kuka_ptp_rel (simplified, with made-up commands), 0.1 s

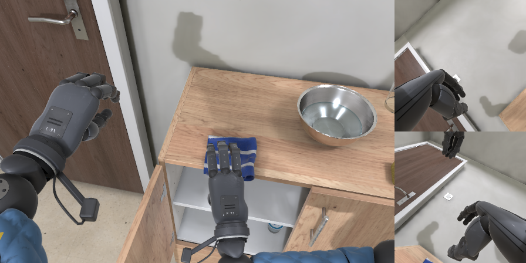R joints 17 6 -35 91 85 89 -97, 531 -272 932, 53 -77 -34, 19 -28 94, 62, tips 17 7 124, 27 86 125, 6 86 125, -16 86 121. L joints 86 -4 -68 33 -31 42 91, 678 -157 1131, 26 -74 -62, -6 62 -78, 12, tips 17 -32 124, 25 -61 124, 6 -61 124, -14 -61 121. Torso joints 359. Camera 339 95 1513, 36 -55 -75, -85 -52 -2

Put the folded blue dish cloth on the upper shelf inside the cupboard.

R: PTP_REL {A1 -0.03, A2 0.07, A3 -0.01, A4 0.41, A5 -0.15, A6 -0.04, A7 -0.28}
R: GRIP(62.4)
L: PTP_REL {A1 0.13, A2 0.66, A3 -0.36, A4 1.56, A5 -0.06, A6 -0.85, A7 0.45}
L: GRIP(12.5)
SET_torso({t1 -8.9})
